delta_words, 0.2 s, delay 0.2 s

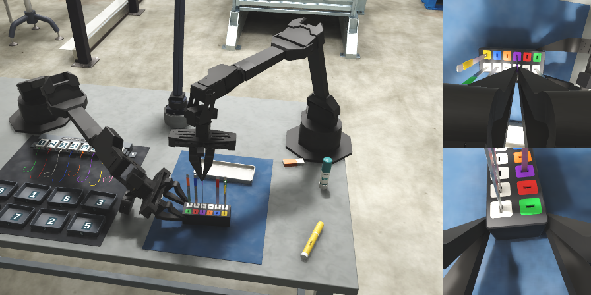R -92 780 793, 75 65 -12, -14 -2 -99, 46. L -43 649 782, -2 99 -17, -100 0 9, 1. Camera 801, 0 59 81, 100 0 0

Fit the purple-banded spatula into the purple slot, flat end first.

R right 0 close 2 L down 8 away 1 tipnear 1 close 1
